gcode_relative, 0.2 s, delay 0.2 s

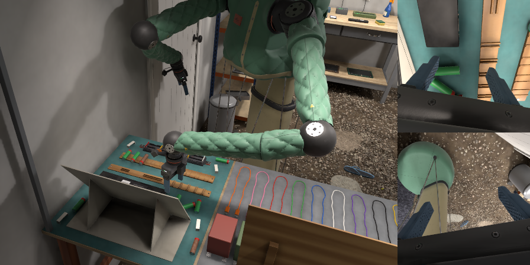R 226 -394 86, -29 0 -96, -18 -98 6, 110. L 661 284 60, 0 0 -100, -91 -42 0, 80. Base. Camera 1153 1152 1004, -47 -68 -57, -84 53 6

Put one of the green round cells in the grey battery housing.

T2 G91 G1 X2.5 Y10.0 Z0.1 A-0.2 B0.1 C3.3 S79.8
